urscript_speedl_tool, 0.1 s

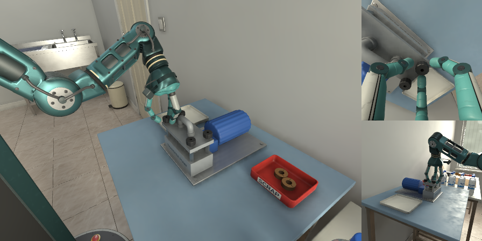R -65 299 512, 0 100 0, -67 0 75, 35, tips 0 -26 152, 23 13 153, -22 13 153. Base. Camera 435, -3 52 85, 100 6 0

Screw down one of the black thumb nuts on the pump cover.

speedl(in_tool([-0.008, -0.004, -0.041, 0.00, 0.00, 0.00]), a=5)
rq_move(194)
set_thumb([0.000, 0.000, 0.000])
set_index([0.000, 0.000, 0.000])
set_middle([0.000, 0.000, 0.000])
set_base([0.000, 0.000, 0.00])
